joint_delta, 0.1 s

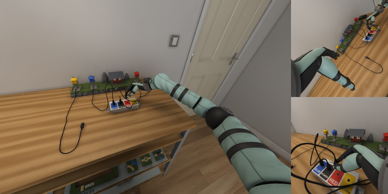R joints 80 48 -49 72 122 -55 40, 665 -59 80, -23 74 -63, 95 31 2, 0, tips 13 31 105, 13 50 106, 6 37 53. L joints 127 94 -66 110 139 -110 75, 456 271 311, 0 0 -100, -99 16 0, 81, tips 13 10 103, 18 -89 104, 3 -90 105. Torso joints 160. Base. Camera 210 -24 407, 77 -24 -59, -26 -96 6

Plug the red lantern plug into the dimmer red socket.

R487505500517478522495499t500513496i502486495m500500500 B500500500
